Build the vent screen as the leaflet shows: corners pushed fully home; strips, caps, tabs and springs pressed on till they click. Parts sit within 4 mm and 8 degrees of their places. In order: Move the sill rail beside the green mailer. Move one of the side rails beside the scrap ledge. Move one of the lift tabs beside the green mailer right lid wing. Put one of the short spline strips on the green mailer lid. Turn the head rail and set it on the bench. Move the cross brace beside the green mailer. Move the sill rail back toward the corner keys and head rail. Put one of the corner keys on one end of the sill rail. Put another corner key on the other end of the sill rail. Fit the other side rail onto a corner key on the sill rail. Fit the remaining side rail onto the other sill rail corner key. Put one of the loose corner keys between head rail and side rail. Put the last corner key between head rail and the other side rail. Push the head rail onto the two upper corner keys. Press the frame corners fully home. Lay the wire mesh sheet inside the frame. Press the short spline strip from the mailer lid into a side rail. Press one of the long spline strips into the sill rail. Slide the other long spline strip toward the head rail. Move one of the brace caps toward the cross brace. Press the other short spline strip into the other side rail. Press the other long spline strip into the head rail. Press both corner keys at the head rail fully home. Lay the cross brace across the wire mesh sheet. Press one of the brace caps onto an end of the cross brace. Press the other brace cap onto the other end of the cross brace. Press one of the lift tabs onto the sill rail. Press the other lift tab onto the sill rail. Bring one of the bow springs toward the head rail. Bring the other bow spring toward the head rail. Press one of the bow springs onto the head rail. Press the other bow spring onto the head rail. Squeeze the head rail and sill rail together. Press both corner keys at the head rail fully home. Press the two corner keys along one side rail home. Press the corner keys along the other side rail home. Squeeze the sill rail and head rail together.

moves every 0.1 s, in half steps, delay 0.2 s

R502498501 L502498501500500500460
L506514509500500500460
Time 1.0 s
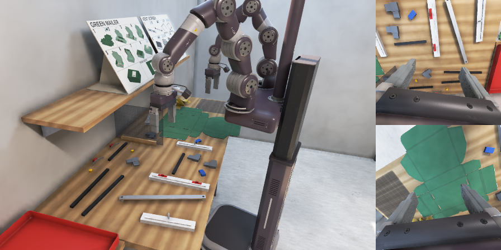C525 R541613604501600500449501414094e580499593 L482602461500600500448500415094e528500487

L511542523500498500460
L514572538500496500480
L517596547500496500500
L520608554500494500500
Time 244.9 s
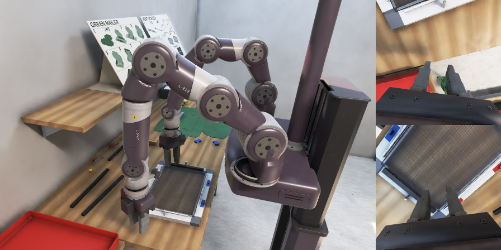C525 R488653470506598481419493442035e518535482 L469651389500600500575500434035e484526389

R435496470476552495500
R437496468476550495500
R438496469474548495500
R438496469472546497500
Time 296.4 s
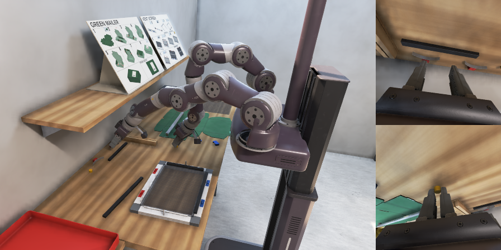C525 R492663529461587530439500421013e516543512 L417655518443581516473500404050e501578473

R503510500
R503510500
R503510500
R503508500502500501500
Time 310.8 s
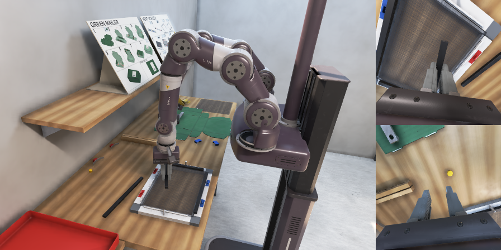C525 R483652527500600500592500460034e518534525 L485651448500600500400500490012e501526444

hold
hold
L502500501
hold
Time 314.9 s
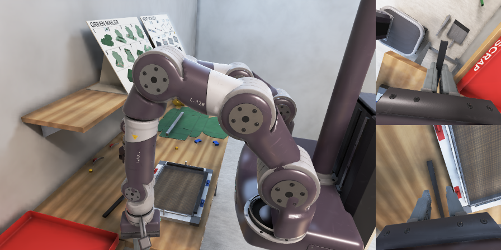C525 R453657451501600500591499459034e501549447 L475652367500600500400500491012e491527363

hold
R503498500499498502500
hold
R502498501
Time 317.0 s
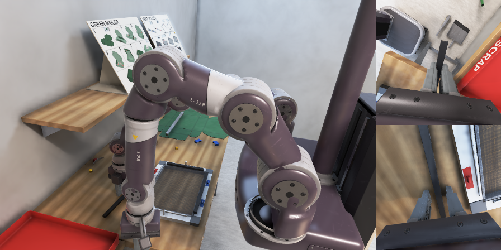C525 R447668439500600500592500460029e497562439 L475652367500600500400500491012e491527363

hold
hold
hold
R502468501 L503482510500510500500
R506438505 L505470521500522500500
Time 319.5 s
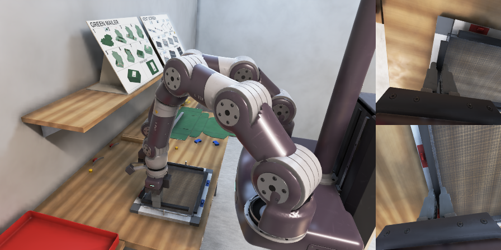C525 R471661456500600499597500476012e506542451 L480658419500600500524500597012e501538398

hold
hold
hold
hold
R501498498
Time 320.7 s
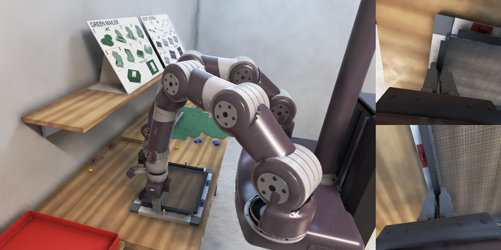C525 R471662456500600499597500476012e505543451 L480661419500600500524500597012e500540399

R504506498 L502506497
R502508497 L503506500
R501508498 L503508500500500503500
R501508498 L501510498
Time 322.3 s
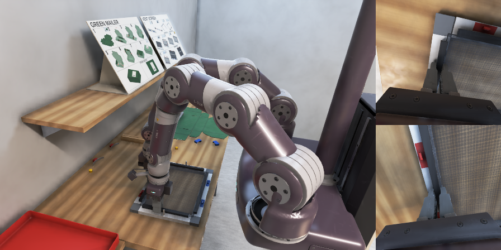C525 R471664456500600500597500476012e504546451 L480663419497600501524500597012e501542399

hold
hold
R504494498 L502494497
R504482498 L502482497
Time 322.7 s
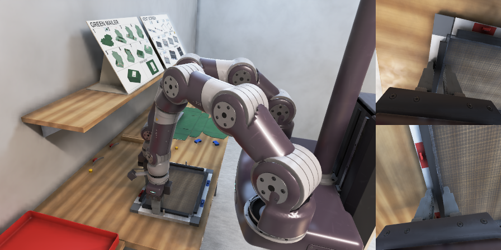C525 R471664456500600500597500476024e505545451 L480663419498600500524500597024e501542400

R501468498 L501468498
R501464498 L500464500
R501470498 L503470500
R501484498 L504484498
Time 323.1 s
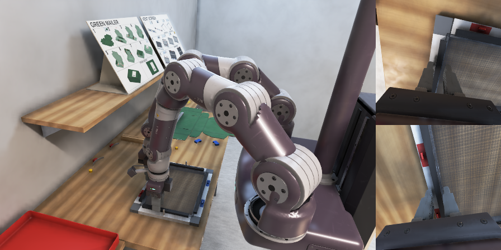C525 R471659456499600500597501476024e506541451 L480658419497600501524500597024e502537398

L501494498
R501498498
hold
hold
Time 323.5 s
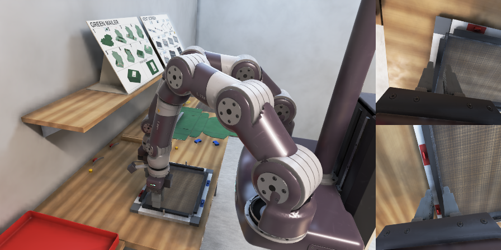C525 R471657456500600500597500476024e507539450 L480656419498600500524500597024e503536398

hold
hold
hold
L502500497
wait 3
R504484511500512500500 L486488495
R507472525500526500476 L466478489500500500476
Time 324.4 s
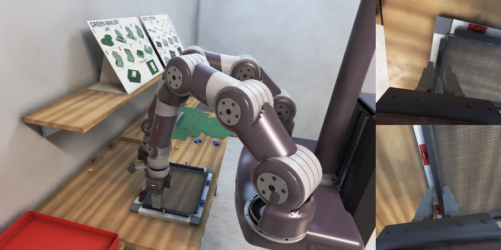C525 R471657456500600500597500476024e507539450 L480656419498600500524500597024e503536398

R510474544500546500500 L437482484500500497500
R514486558500562500500 L421494479
R516496566500570500500 L421510479500500497500
R517498567500570500500 L433520483
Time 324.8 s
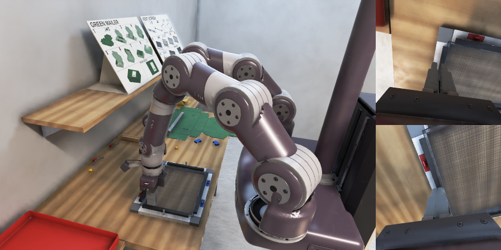C525 R473653463500600500589500454000e509536456 L471653416499600500524500597000e497537393

R517498567500570500500 L461530489
R517498567500570500500 L486532495
R517498567500570500500 L502522497
R517498567500570500500
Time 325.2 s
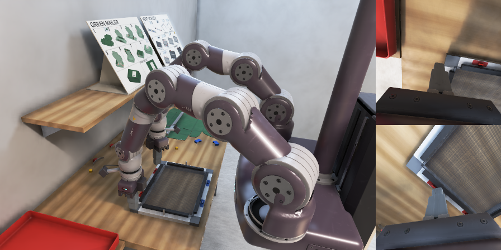C525 R476653477499600500554500416000e512536465 L459658413500600500524500597000e491544391

R518500566500568500500
R517502565500568500500
R513510560501562498500
R513520550501554498500
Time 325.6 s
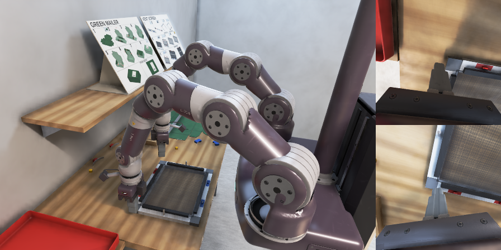C525 R479653491499600499508499400000e515538474 L459660413500600500524500597000e491545391

R509532529502532501500
R504540511502512501500
R503528500
hold
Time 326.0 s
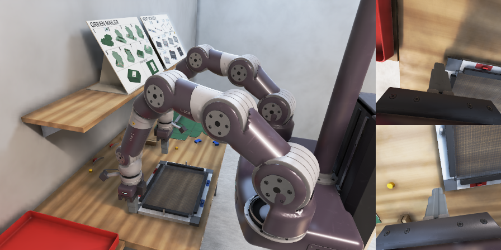C525 R481659500500600500476500403000e515544479 L459660414500600500524500597000e491545391

R500498497500500500500
hold
hold
R502504497 L499508502
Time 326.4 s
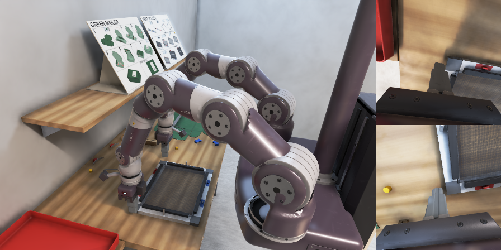C525 R481661500500600500475500403000e514546479 L459660413500600500524500597000e491545391

R501512496 L498516503
R500520493 L499522504
R500520493 L499520504500502500500
R502516494 L498518503
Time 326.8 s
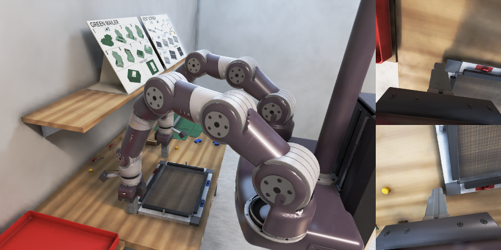C525 R481663500500600500476500403000e513548479 L459662414500600500524500597000e490548392

R501512496502500501500 L499512502
L500506500
hold
hold
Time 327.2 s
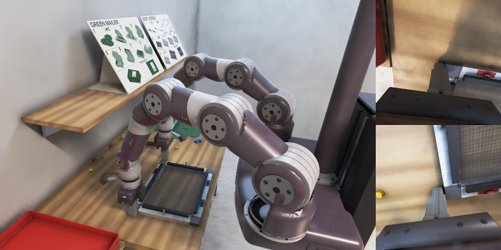C525 R481667499500600500476500403000e513550479 L458666415500600500525500597000e490551393

hold
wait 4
R500498493 L502498501
R500498490 L502498504
R500498487 L504498505
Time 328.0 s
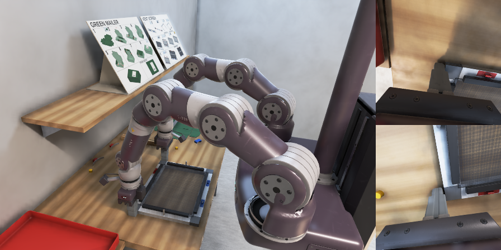C525 R481667498500600500476500403000e513550479 L458666416500600500525500597000e490551393

R500498487 L504498505
R500498487 L504498508
R499498484 L504498511
L504498511
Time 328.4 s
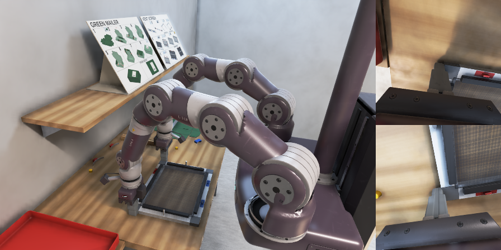C525 R480667497500600501475501403000e512550478 L458666416500600499525501597000e490551394

hold
hold
R500500483 L505498514
R500500480 L505498516
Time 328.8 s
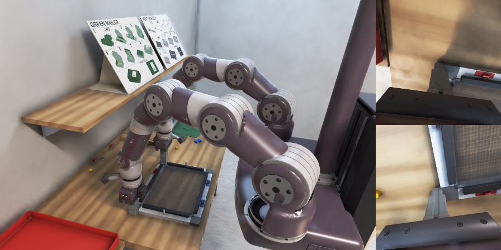C525 R480667497500600502475502403000e512550477 L459666416499600498525502597000e490551394

R499498477 L506498519
R499498474
L505498521
hold
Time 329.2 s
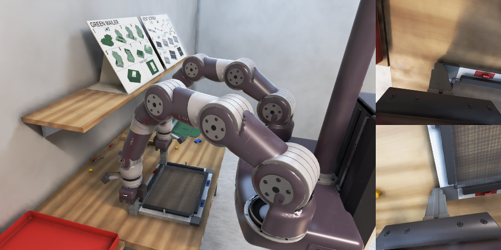C525 R480667497500600503475503403000e512549477 L459666416499600497525503597000e491551395

hold
R501500481 L504498515
R502500487 L502498511
R503500490 L500498507
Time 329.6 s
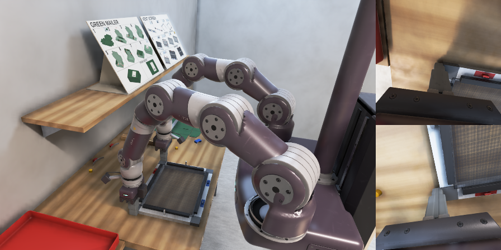C525 R480667497500600503475503403000e512549477 L459666416499600497525503597000e491551395

R503496492 L499496504
R504484498 L498482499
R503468502 L498468493
R503460502 L499460492
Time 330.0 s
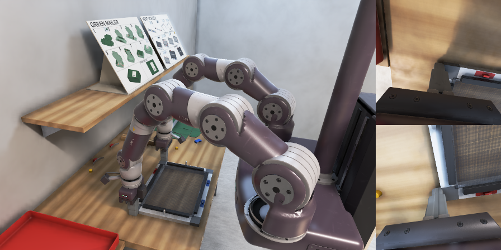C525 R480666497500600502476502403000e512549477 L458665416500600499525502597000e490550394

R506464502 L502466491
R504478501 L501478496501500498500
hold
R498498499
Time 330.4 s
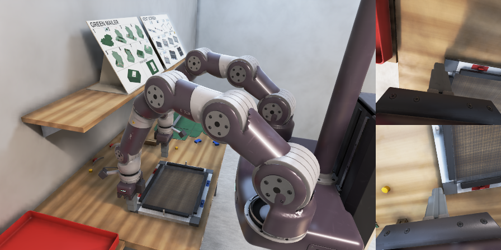C525 R481660498500600501476500403000e514544478 L458658415500600500525500597000e491545392

hold
R501494498 L506496499500498500537
R504480498 L516478509500490500500
R504466498 L528462526500478500500
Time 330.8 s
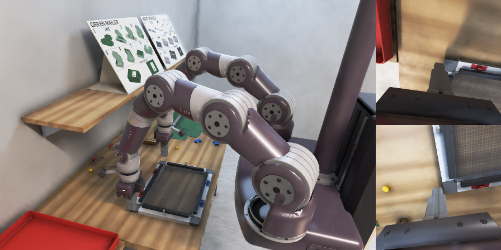C525 R481659498500600500476500403000e514544478 L458658415500600500525500597019e491544392

R502464497 L554466552500458500500
R502470497 L575484573500442500500
R501482498 L582496578500438500500
L572498571500444500500
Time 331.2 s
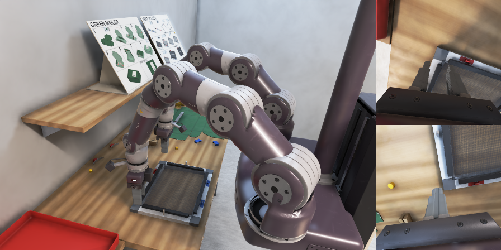C525 R481653498500600500476500403000e516539477 L470653427500600500492500600037e498540397

L557498554500456500500
L541498538500468500500
L523498519501482498500
L511498506
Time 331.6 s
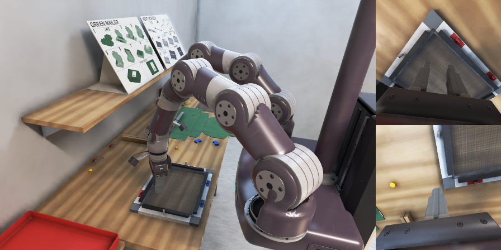C525 R481653498500600500476500403000e516538476 L481653438500600499464500593037e507540405

hold
L501498498500500500500
hold
hold
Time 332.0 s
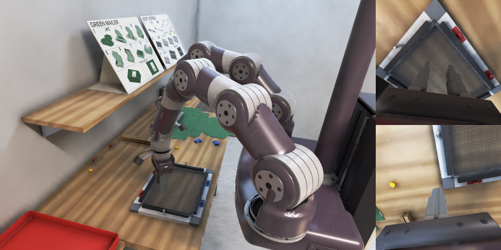C525 R481653498500600500476500403000e516538476 L481653438500600500462500593037e507540406

hold
B501495500
B502486500
B503475500
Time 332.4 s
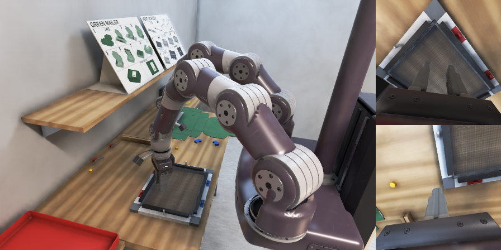C525 R481652498500600500475500403000e516538477 L481652439500600500462500593037e507540406

B504466500
B506457501
B507450501
B508443500
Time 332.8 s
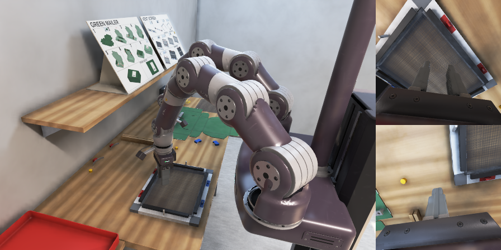C525 R483652511500600501476500403000e518538490 L483652452500600500462500593037e509540419

B509438500
B509434500
B509432501
B509432500
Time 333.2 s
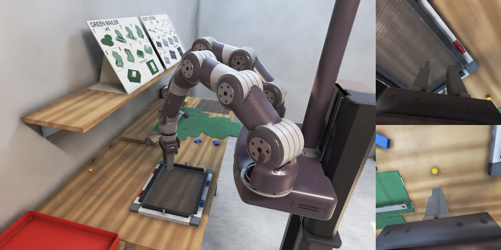C525 R485652537500600500476500403000e521538515 L486653477500600500462500593037e512540444

B509433500
L501498496 B509437500
B508441501
B507447501
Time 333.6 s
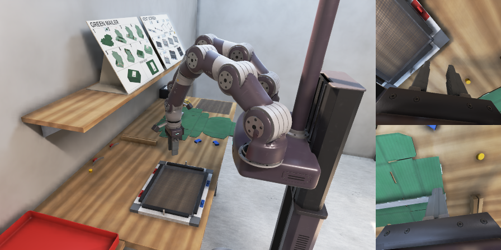C525 R489653565500600500476500403000e525538543 L490653505500600499462501593037e516540472

B506455500
B505463500
B504473500
B503483500
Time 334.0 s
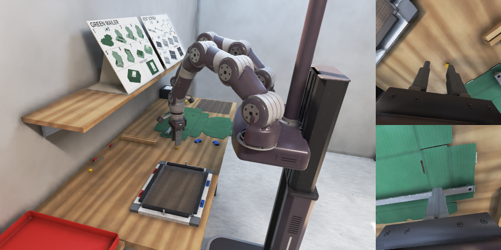C525 R492653586500600500476500403000e527538562 L493653526500600499462501593037e518540491

B501493500
hold
hold
hold
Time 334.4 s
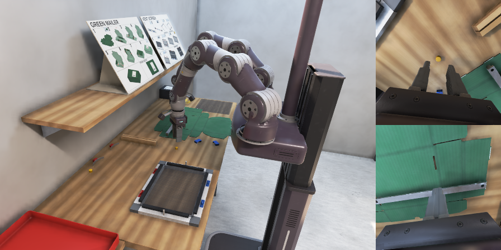C525 R492653588500600500476500403000e527538566 L493653528500600500462501592037e519540496

hold
hold
hold
hold
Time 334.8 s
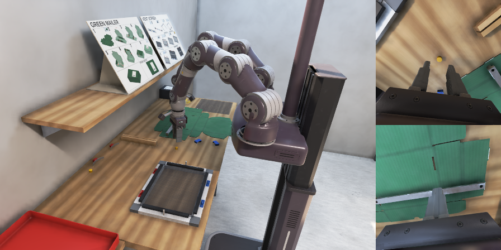C525 R492653588500600500476500403000e527538567 L493653529500600500462500592037e519540496

hold
R509498504500484500540 L504518495
R517498515500466500500 L506534495
R523498522500448500500 L505530496502500501500
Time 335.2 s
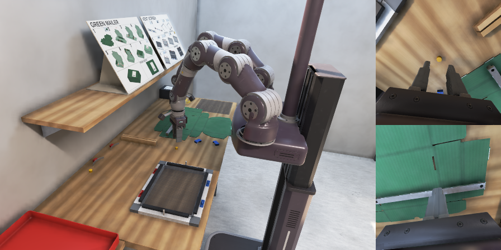C525 R492652588500600500480500402012e528538567 L493654528500600500462500592037e518541496

R527498527500438500500
R530498527503432500500
R530498527503432500500
R530498527503432500500
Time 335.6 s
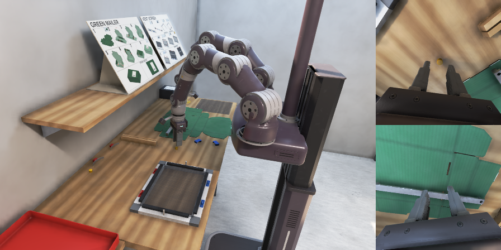C525 R498653594500600500521500402040e531538571 L493658528500600500462500592037e518543497

R529498529500432500500
R529498529500432500500
R529498529501432498500
R529498529503432500500
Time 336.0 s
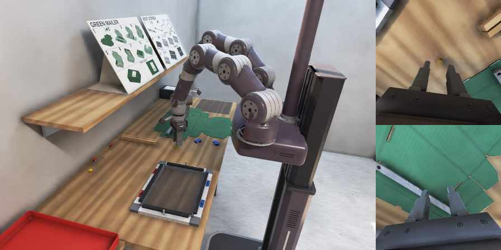C525 R503653600499600499565500424040e534538575 L493658528500600500462500592037e518543497

R525500531503432500500
R508508543502440501500
R488516556500450500500
R465516561501470498500
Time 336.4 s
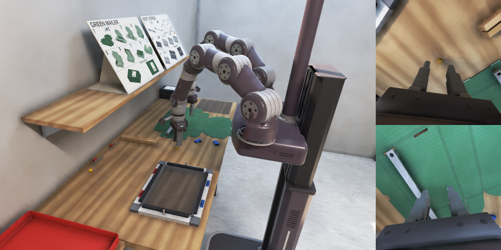C525 R507654608499600500592501461040e537539579 L493658528500600500462500592037e518543497

R448510561501488498500
R448504551502498501500
R461498536
R479496519
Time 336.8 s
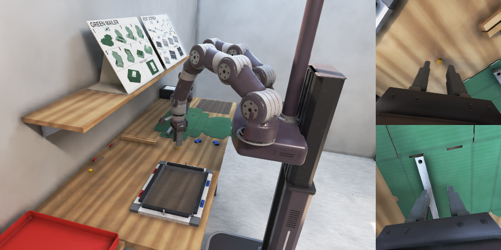C525 R497657621500600499597500475040e534551584 L493658528500600500462500592037e518543497

hold
hold
hold
R500518493 L498516499
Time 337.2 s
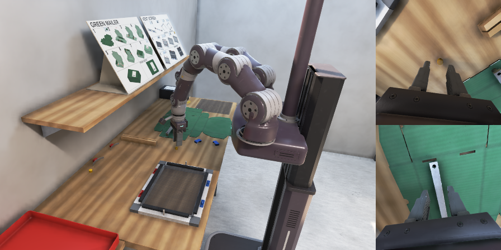C525 R496657623500600500597500474040e533554585 L493658528500600500462500592037e518543497

R502538491 L497532500
R502548491 L498540499
R500540493 L497536500
R502528494 L500524500
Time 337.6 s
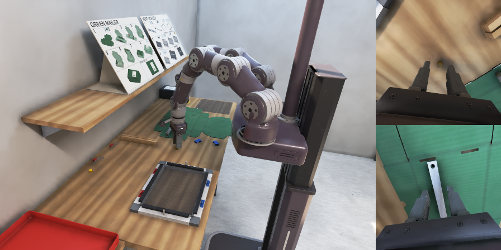C525 R495663622500600500597500474040e532559585 L493663528500600500462500592037e517548498

R502516494 L502512497
L502504497
R501500498
hold
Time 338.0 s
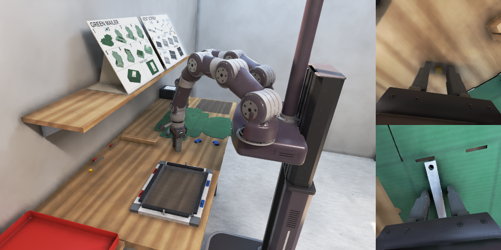C525 R495668621500600500597500474040e532562585 L493667529500600500462499592037e516551499

hold
R501490498 L501496498
R501482498500500500460 L501494498498500499463
R501482498 L501492498
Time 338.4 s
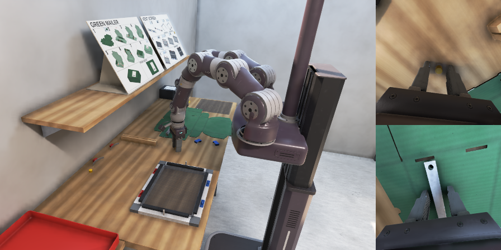C525 R495667622500600500597500474039e532562585 L493667529500600500462500592037e516551499

hold
hold
hold
hold
